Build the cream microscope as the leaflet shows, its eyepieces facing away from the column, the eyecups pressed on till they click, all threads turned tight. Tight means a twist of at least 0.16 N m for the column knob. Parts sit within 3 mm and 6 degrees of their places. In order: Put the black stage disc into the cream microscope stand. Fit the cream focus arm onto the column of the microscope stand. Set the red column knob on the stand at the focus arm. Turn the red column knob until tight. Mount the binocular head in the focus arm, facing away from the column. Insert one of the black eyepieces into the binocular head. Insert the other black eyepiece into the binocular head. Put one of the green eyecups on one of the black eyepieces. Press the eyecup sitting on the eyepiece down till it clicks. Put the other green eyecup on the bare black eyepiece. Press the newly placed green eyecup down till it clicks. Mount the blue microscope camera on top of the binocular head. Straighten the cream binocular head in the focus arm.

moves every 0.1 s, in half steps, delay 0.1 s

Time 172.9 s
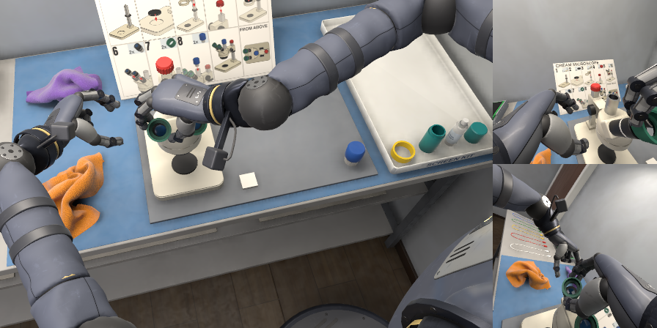C559 R465648355461591514417458537034t515521624i524570626m506571625r490543556l478542551e573604383 L441661367557575534525524406056t515489624i524418626m506417626r490460566l479461560e462632263

hold
hold
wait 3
R500504502498500500500
R500506504
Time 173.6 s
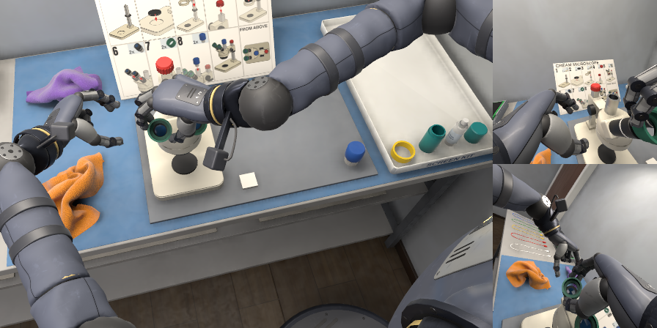C559 R465648355461591514417459537034t515521624i524570625m506570625r490543556l478542551e573605383 L440661367557575534525524406056t515489624i524418626m506417626r490460566l479461560e462632263

R500508504496500502500
R499508506494498501500
R499508506
R499506506
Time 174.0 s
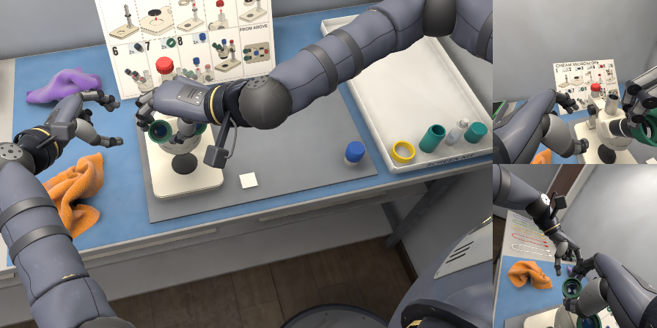C559 R465650356461591511417459538034t515521624i524570625m506570625r490543556l478542551e574606383 L440661367557575534525524406056t515489624i524418626m506417626r490460566l479461560e462632263

R499506506
R499506506t502514497
R500506504
R500504502
